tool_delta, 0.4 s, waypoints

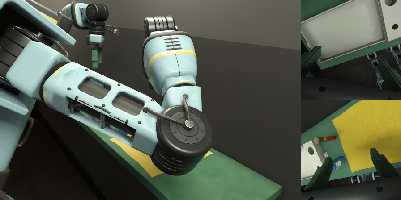R 39 211 705, 7 91 40, 44 33 -84, 72. L -221 191 1043, 0 100 -1, 6 -1 -100, 110. Base. Camera 401, 2 32 95, 100 -7 0

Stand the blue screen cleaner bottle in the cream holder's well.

R432394570463478512500 L495452555500500555500
